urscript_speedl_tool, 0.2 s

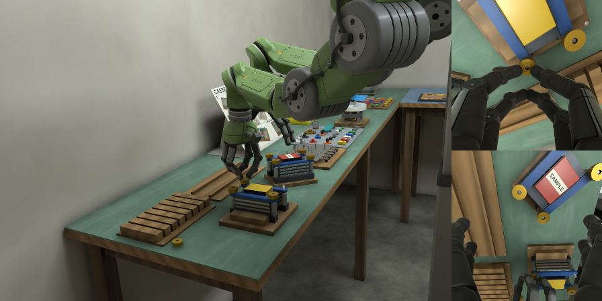R 98 314 1167, 0 100 0, 86 0 -50, 126, tips 18 -80 143, 18 80 143, -18 80 143, -18 -80 143. L 16 364 1022, -4 100 8, -90 0 -44, 9, tips 19 11 145, 18 -13 146, -18 -4 146, -18 5 145. Base. Camera 464, -2 28 96, 100 7 0

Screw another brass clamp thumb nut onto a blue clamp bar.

speedl(in_tool([0.002, 0.000, 0.000, 0.00, 0.00, 0.00]), a=5) # right
rq_move(0) # right
set_thumb([0.000, 0.000, 0.000]) # right
set_index([0.000, 0.000, 0.000]) # right
set_middle([0.000, 0.000, 0.000]) # right
set_ring([0.000, 0.000, 0.000]) # right
speedl(in_tool([0.010, -0.039, 0.000, 0.22, -0.01, 2.19]), a=5) # left
rq_move(255) # left
set_thumb([0.000, 0.000, 0.000]) # left
set_index([0.000, 0.000, 0.000]) # left
set_middle([0.000, 0.000, 0.000]) # left
set_ring([0.000, 0.000, 0.000]) # left
set_base([0.000, 0.000, 0.00])
